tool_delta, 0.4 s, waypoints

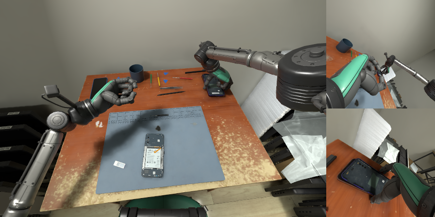R 261 477 496, 0 100 0, 100 0 1, 88, tips 15 -3 125, 24 99 126, 6 100 126, -9 40 67, -21 39 60. L -77 300 297, 100 0 0, 0 1 -100, 8, tips 17 -30 107, 18 -63 108, 6 -44 74, -10 -40 66, -22 -39 59. Base. Head 0 44. Camera 1258, 0 80 60, 100 0 0

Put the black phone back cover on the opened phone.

R500500500500500500490t500505500i500495500m500493500r499500500l500500500 L500500500500500500501t500500500i500500500m500500500r500500499l500500500 E500500
